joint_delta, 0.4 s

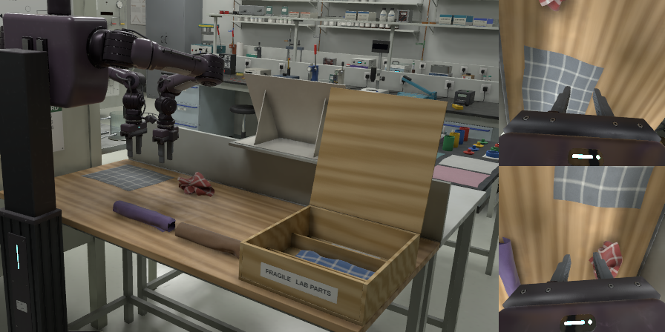R joints 76 37 -101 101 -73 -15 62, 425 -139 991, 0 0 -100, 100 1 0, 43. L joints 80 14 -105 90 -72 -10 76, 424 12 990, 0 0 -100, -100 -1 0, 43. Torso joints 923. Base. Camera -1212 -1302 1544, 86 42 -28, 45 -89 4

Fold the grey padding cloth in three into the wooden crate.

R504502504507493502505500 L503502504507494501504500 T461 B500500500
